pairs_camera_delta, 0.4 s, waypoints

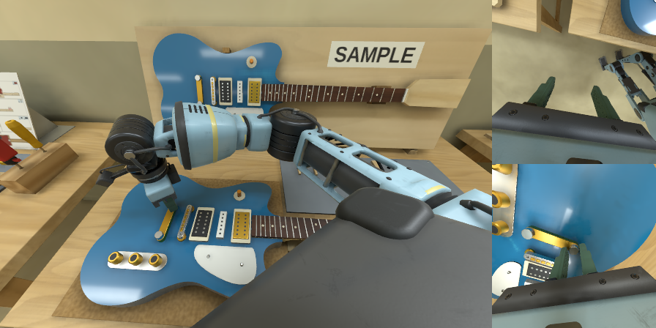R -201 104 441, 0 71 71, -53 -60 60, 22. L -464 257 127, 0 71 70, 100 5 -5, 70. Base. Head -32 45. Camera 1303, 0 -71 -71

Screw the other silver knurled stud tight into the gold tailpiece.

R: position x=+0 y=-15 z=-16 | L: position x=+0 y=+0 z=+0 grip=-1 | base forward=+0 left=+0 turn_left=+0.0 | head pan=+0.2 tilt=+0.0
